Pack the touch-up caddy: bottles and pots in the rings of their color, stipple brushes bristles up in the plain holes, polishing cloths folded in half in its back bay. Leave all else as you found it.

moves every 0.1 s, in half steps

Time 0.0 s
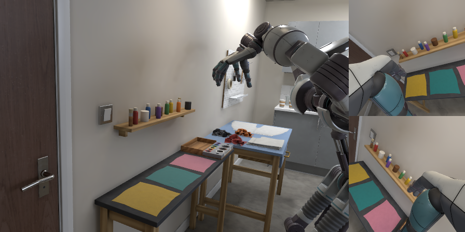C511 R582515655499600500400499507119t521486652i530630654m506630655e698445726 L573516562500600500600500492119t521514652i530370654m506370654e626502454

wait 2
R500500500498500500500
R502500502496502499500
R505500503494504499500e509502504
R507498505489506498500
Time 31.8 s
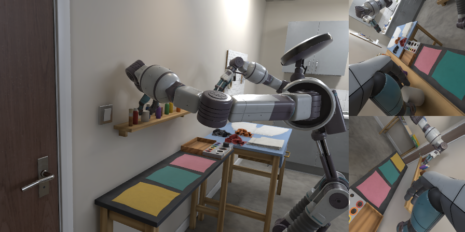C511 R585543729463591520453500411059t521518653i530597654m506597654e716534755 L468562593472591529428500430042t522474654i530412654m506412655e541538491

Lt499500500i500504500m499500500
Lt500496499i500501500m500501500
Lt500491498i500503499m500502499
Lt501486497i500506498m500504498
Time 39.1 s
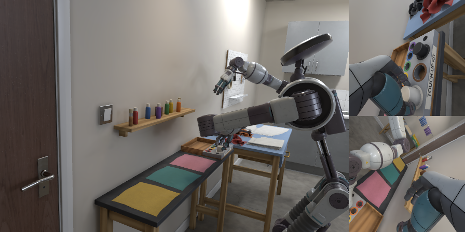C511 R585543729463591520453500411059t521518653i530597654m506597654e716534755 L595641711462592491530503405038t522472653i530413655m506414655e553578599

L502508499
hold
hold
hold
L500500500t501494499i500504499m500502499
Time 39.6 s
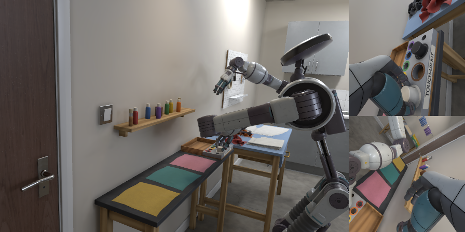C511 R585543729463591520453500411059t521518653i530597654m506597654e716534755 L595642711462592491530503405038t522472653i530413655m506414655e553579599

Lt501500500i500501500m500501500
Lt500501500i500499500m500499500
Li500499500
Lt499500500i500499500m500498500
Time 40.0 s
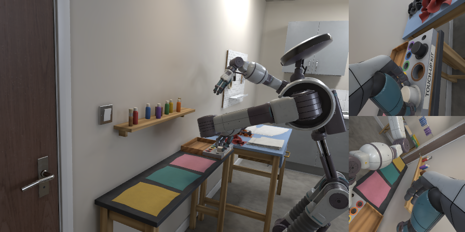C511 R585543729463591520453500411059t521518653i530597654m506597654e716534755 L595642711462592491530503405041t522474653i530412655m505412655e553579599

Lt499501500i500499500
Lt500505500i500494500m500495500
Lt500506500i500493500m500493500
hold
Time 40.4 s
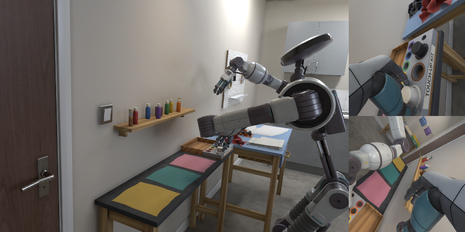C511 R585543729463591520453500411059t521518653i530597654m506597654e716534755 L595642711462592491530503405052t522479653i530406655m505407655e553579599

Lt500502500
hold
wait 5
L500496500
L500488500
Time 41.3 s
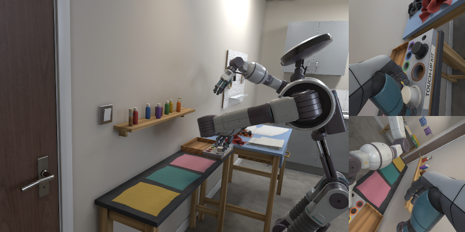C511 R585543729463591520453500411059t521518653i530597654m506597654e716534755 L595641711462592491530503405055t522480653i530404655m505405655e553579599

L500474500e495482503
L500462500e493474505
L498448501
L498444497
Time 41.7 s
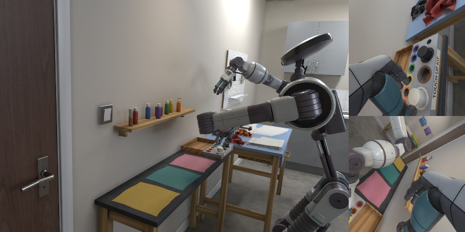C511 R585543729463591520453500411059t521518653i530597654m506597654e716534755 L595633711462592491530503405055t522480653i530404655m505405655e552575600

L489440488
L484440477e477466482
L473446465498500501500e471464469
L466452453e467468457
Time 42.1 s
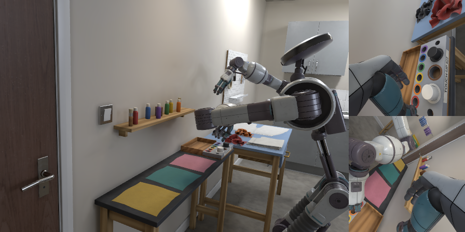C511 R585543729462591520454500411059t521518653i530597654m506597654e716534755 L591621706461592491530503405055t522480653i530404655m505405655e548568596

L458460441e464474442
L452458436498500501500e462470433
L448456431e464468425
L446452428e466466421
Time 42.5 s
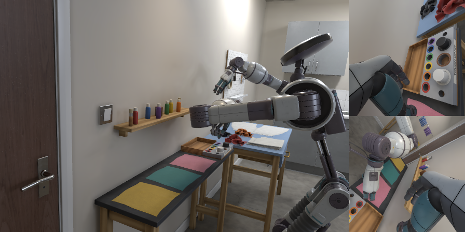C511 R585543729462591520454500411059t521518653i530597654m506597654e716534755 L581612693461591491529503404055t522480653i530404655m505405655e540562583

L447454425498498501500e468468417
L447454425e472468417
L446452428497500502500e476464414
L446454428e480464413
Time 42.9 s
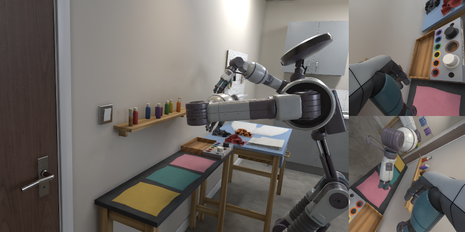C511 R585543729462591520454500411059t521518653i530597654m506597654e716534755 L569603677459591490529502404055t522480653i530404655m505405655e533556564

L448454427e483466411
L446454428498498501500e487466409
L446454428e491466408
L446452428498500501500e496464405
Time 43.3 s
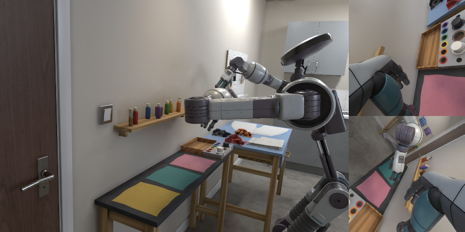C511 R585543729462591520454500411059t521518653i530597654m506597654e716534755 L558593662459590489530502405055t522480653i530404655m505405655e530549545

L448454427498500501500e500468404
L447454425e506468405
L445454426498500501500e510470404
L446454428497500502500e514470409
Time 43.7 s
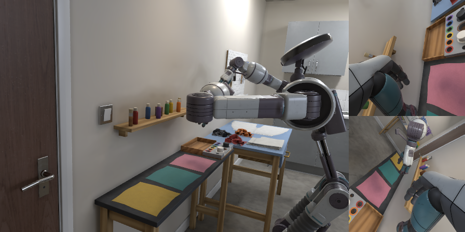C511 R585543729462591520454500411059t521518653i530597654m506597654e716534755 L547583647458590489529502404055t522480653i530404655m505405655e531542525

L446452428e518470408
L448454427498498501500e523472408
L448454427e527476407
L448452427498500501500e531476412
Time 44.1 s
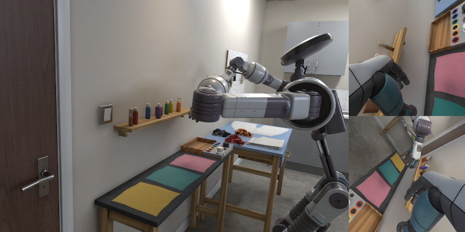C511 R585542729462591520454500411059t521518653i530597654m506597654e716534755 L536573632457589488530502405055t522480653i530404655m505405655e535537505

L448454427498500501500e533480415
L445454426e536482416
L446452428498500501500e538482422
L448454427e539482428
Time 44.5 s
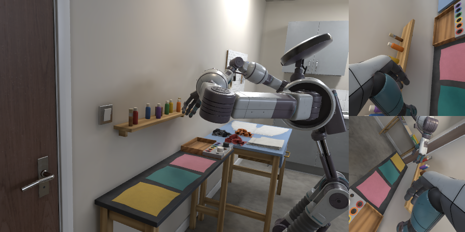C511 R585543729462591520454500411059t521518653i530597654m506597654e716534755 L525564617456589488529501404055t522480653i530404655m505405655e543533488

L446452428500498503500
L445456426
L446456428498500501500
L446454428498500501500
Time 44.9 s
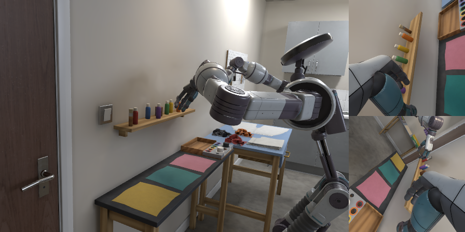C511 R585543729462591520454500411059t521518653i530597654m506597654e716534755 L513554602455588487529501404055t522480653i530404655m505405655e551531474

L446458431
L439462435498500501500
L437470442e525490470
L432478450500500503500
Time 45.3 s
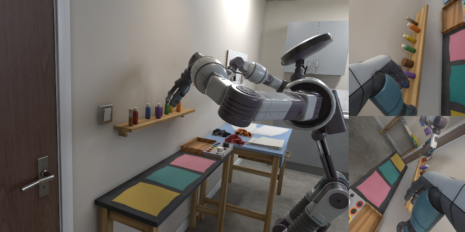C511 R585543729463591520453500411059t521518653i530597654m506597654e716534755 L501547589454588487529501404055t522480653i530404655m505405655e557530466

L433484457
L433492464498498501500
L433496472
L433502479498500501500
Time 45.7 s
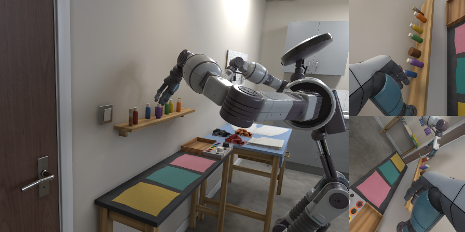C511 R585543729463591520453500411059t521518653i530597654m506597654e716534755 L486545582454588486530500405055t522480653i530404655m505405655e558530464

L434504480
L436504482500500503500
L438506483
L440506484
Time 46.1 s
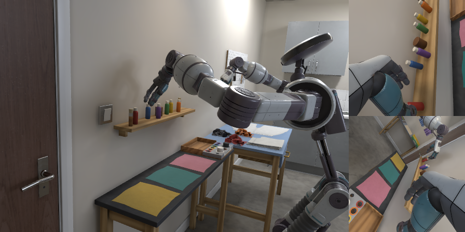C511 R585543729463591520453500411059t521518653i530597654m506597654e716534755 L473546578453587486530500404055t522480653i530404655m505405655e557531466

L441506486500500503500
L446506487e491496511
L457504489
L473500493
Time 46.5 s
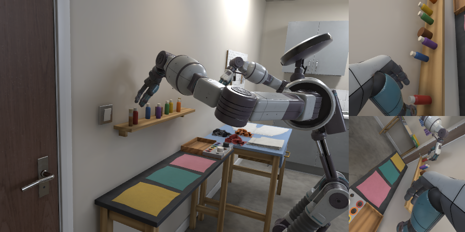C511 R585543729463591520453500411059t521518653i530597654m506597654e716534755 L463547576453587486530500404055t522480653i530404655m505405655e555531469

L485500496
hold
hold
hold
L497506500t500495500i500504500m500504500
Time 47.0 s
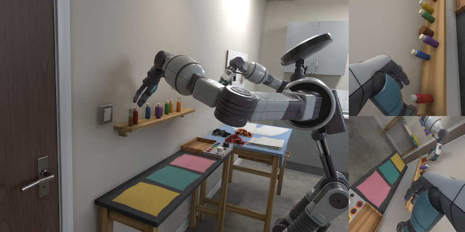C511 R585543729463591520453500411059t521518653i530597654m506597654e716534755 L462547576452587486530500404055t522480653i530404655m505405655e554531469

L496514498t500494500i500506500m500506500
L493522497i500506500
L492524496t500499500i500501500m500501500
L489526495t500496499i500503499m500502499
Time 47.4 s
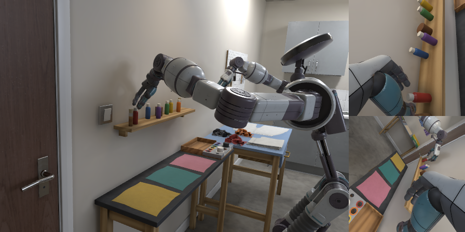C511 R585543729463591520453500411059t521518653i530597654m506597654e716534755 L460551575452587486530500404044t522474653i530410655m505410655e555532469

L492526496t499500500i500502500m500502500
L493524497t499500500i500502500m500501500
L494524499t500496500i500504500m500502500
L496524501t500499500i500501500m500501500
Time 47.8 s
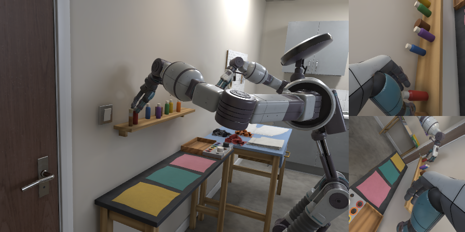C511 R585543729463591520453500411059t521518653i530597654m506597654e716534755 L459556575452587486530500404040t521473653i530413655m505412655e555534469

L497522500i500499500m501500500
L497518500m500499500
L497514500
L498508501
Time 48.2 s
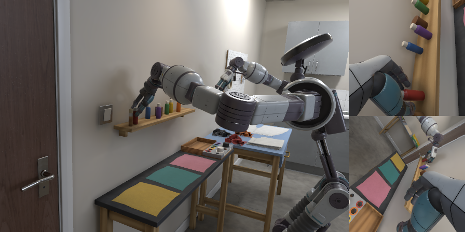C511 R585543729463591520453500411059t521518653i530597654m506597654e716534755 L458560575452587486530500404040t521472653i530412655m506412655e555535468

hold
L500500500
hold
Lt500498500i500502500m500502500
Lt500495500i500505500m500505500
L497500500i500505500
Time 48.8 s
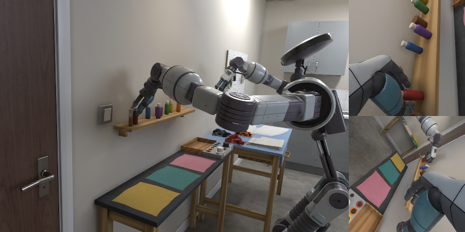C511 R585543729463591520453500411059t521518653i530597654m506597654e716534755 L458560575452587486530500404034t521470653i530415655m506415655e555535468

Lt500496500i500505500m500505500
Lt500496500i500505500m500505500
Li500505500m500505500
Lt500496500i500505500m500505500
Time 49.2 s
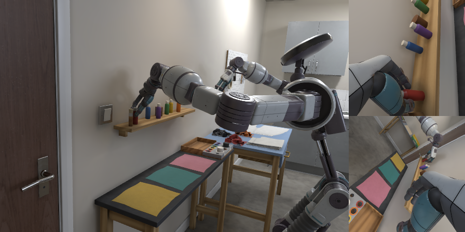C511 R585543729463591520453500411059t521518653i530597654m506597654e716534755 L458560575452587486530500404025t522466653i530420655m506421655e555535468

Lt500496500i500506500m500505500
Lt500501500i500501500m500505500
Lm500505500
Lt500496499i500504499m500501499
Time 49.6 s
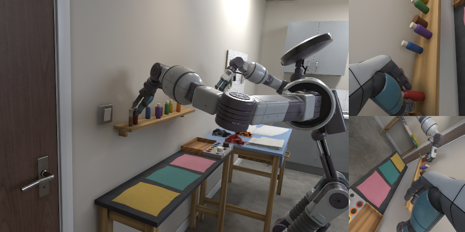C511 R585543729463591520453500411059t521518653i530597654m506597654e716534755 L458560575452587486530500404023t521467653i530422655m505425655e555535468

Lt501490498i500507498
hold
Lt501490498m500502499
Lt501490498i499507498
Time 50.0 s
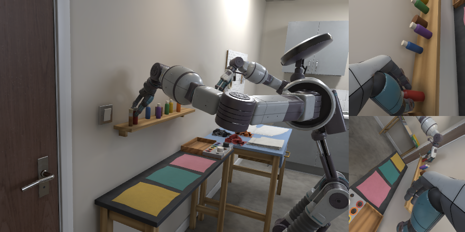C511 R585543729463591520453500411059t521518653i530597654m506597654e716534755 L458560575452587486530500404021t521465653i530423655m505424654e555535468

hold
Lt501490498
Li500508498
L504492499
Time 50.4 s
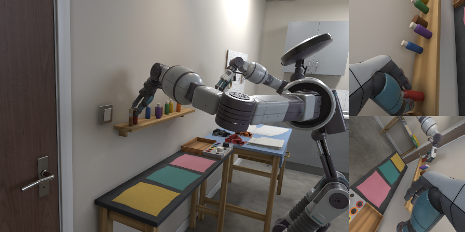C511 R585543729463591520453500411059t521518653i530597654m506597654e716534755 L458560575452587486530500404020t521464653i530423655m505424654e555535468

L507484500t501489498m501503499
L513472498
L520466498
L534472500e511484487
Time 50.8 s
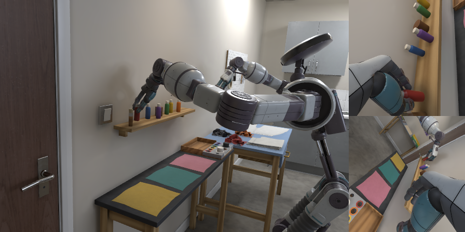C511 R585543729463591520453500411059t521518653i530597654m506597654e716534755 L461555574452587486530501404020t521464654i530423655m506424654e556534468

L546484502t502488497
L558492503i499509497
L571498506
L583502510t502487497m500504499
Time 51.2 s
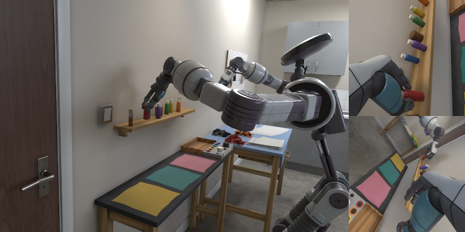C511 R585543729463591520454500411059t521518653i530597654m506597654e716534755 L474553575452586486530501405020t521464654i530423655m506424654e559533463

L592504518
L593508530
L589516542
L578524558e486500515
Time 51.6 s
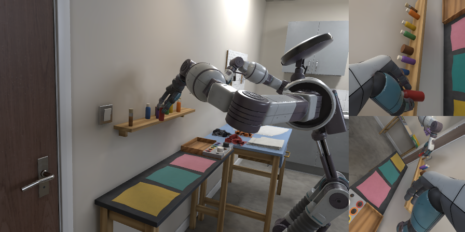C511 R585543729463591520453500411059t521518653i530597654m506597654e716534755 L493556581452586486530501405020t521464654i530423655m506424655e562533460

L567530570e474498529
L559532579e463500541
L551534582
L549536583
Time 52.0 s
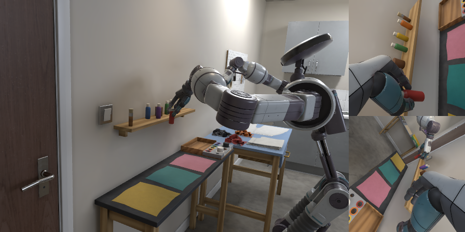C511 R585543729463591520453500411059t521518653i530597654m506597654e716534755 L505563597452587485530500405020t521464654i530423655m506424655e555533468

L550534584
L550534584e453508568
L550536584e453508572
L548536584e455510579
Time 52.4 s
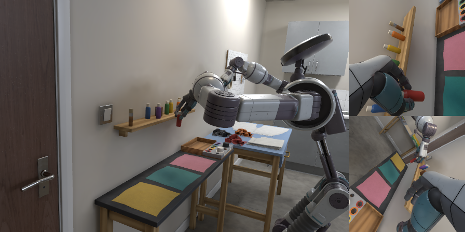C511 R585543729463591520453500411059t521518653i530597654m506597654e716534755 L515570615452587485530500405020t521464654i530423655m506424655e546535482

L550536584e456514583
L550534584502500499500e459514588
L550538584e462518591
L548532584e466518593
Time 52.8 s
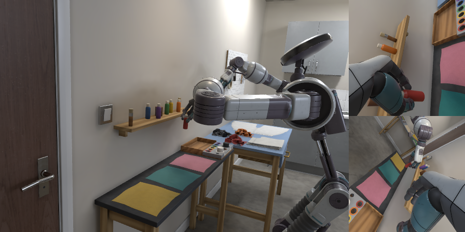C511 R585543729463591520453500412059t521518653i530597654m506597654e716534755 L526577632453587486530501405020t521464654i530423655m506424655e537538500

L549536583e470520595
L550534584e474520597
L550536584e478520599
L549536583e482522602
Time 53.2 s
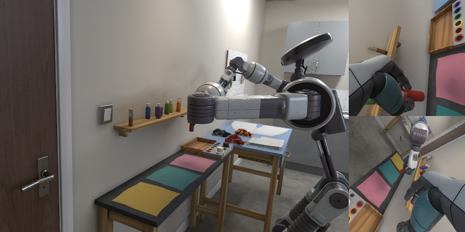C511 R585543729463591520453500412059t521518653i530597654m506597654e716534755 L536585649453587486530500405020t521464654i530423655m506424655e532543521

L549536583e487524603
L550534584e493524603
L550534584e497522603
L552534583e502522602
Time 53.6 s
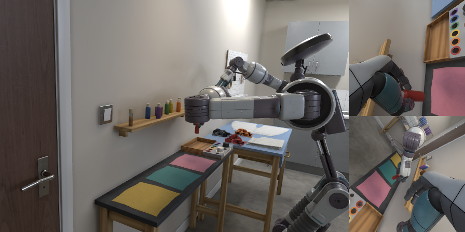C511 R585543729463591520453500412059t521518653i530597654m506597654e716534755 L547592667453587486530500405020t521464654i530423655m506424655e530547542

L551536582e506526599
L549536583e511524598
L549536583e517524596
L550536584e521524598
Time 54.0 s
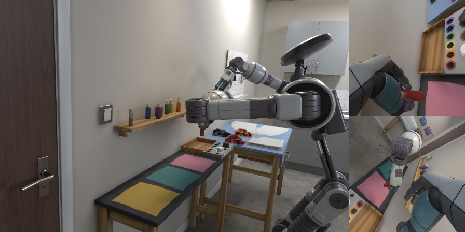C511 R585543729463591520453500411059t521518653i530597654m506597654e716534755 L557599684453587485530500405020t521464654i530423655m506424655e533552563

L549532583e525522593
L550538580502502499500e528526588
L546534578e529522582
L543540570e531524574
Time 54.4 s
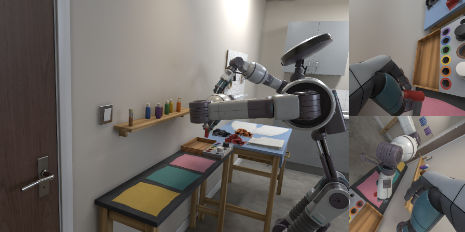C511 R585543729463591520453500412059t521518653i530597654m506597654e716534755 L567607700453587486530500405020t521464654i530423655m506424655e539557582

L536546560
L528554546
L520562532
L510562517e515532514
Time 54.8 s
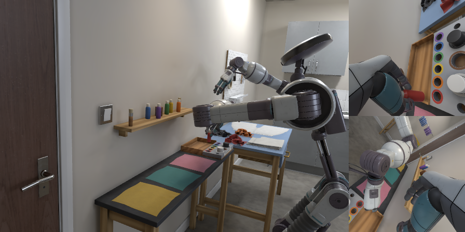C511 R585543729463591520453500411059t521518653i530597654m506597654e716534755 L573618709453587486530500405020t521464654i530423655m506424655e544564593

L503560505e510528503
L500554500e506526498
L500552497e507528495
L500536500e505520497
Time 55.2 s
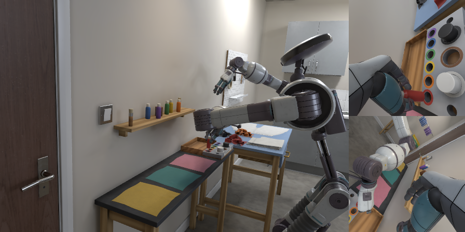C511 R585543729463591520453500411059t521518653i530597654m506597654e716534755 L573629710453587486529501404020t521464654i530423655m506424655e546569593

L500524500e503512498
L500512500
hold
hold
hold
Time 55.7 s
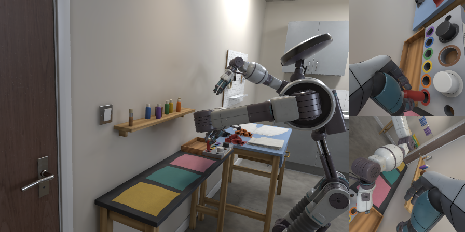C511 R585543729463591520453500411059t521518653i530597654m506597654e716534755 L573631710453587487529501404020t521464654i530423655m506424655e547571593

L500506500
L499512498
L499514498499500498500
L500512500
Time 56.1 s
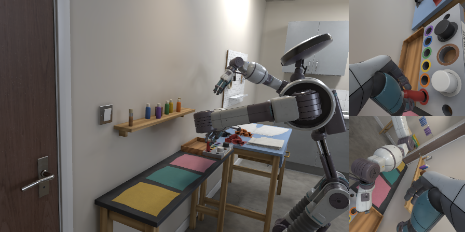C511 R585543729463591520453500411059t521518653i530597654m506597654e716534755 L573633709454588486529501404020t521464654i530423655m506424655e547572592

L500510500
L500510500
L500512500
L500516500
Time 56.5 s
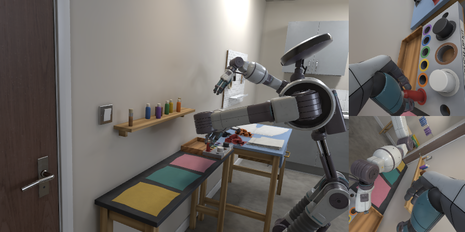C511 R585543729463591520453500411059t521518653i530597654m506597654e716534755 L573636710454588486529500404020t521464654i530423655m506424655e547573592

L500518500
L500518500
L500516500
L500514500
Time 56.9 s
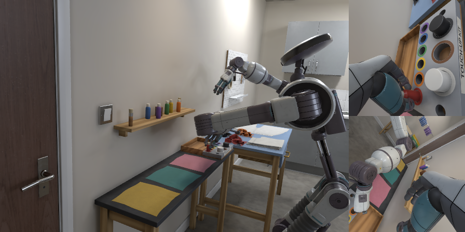C511 R585543729463591520453500411059t521518653i530597654m506597654e716534755 L573639710454588486529500404020t521464654i530423655m506424655e548576592

hold
hold
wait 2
Rt500504500i500498500m500498500 Lt501490497i500507498m500502499
Rt500507500i500495500m500495500 Lt500497499i500502499m500501499
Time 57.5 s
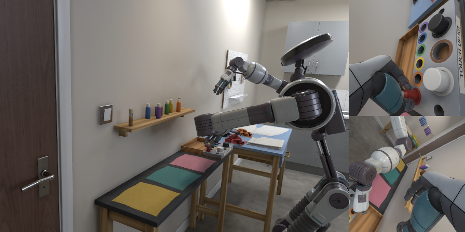C511 R585543729463591520453500411058t521519653i530597654m506597654e716534755 L573640710454588486529500404020t521464654i530423655m506424655e548576592

Lt500501500i500499500m500499500
Rt500505500i500495500m500495500
Rt500504500i500495500m500495500 Lt500501500i500499500m500499500
Rt500502500i500499500m500499500 Li500499500m500499500
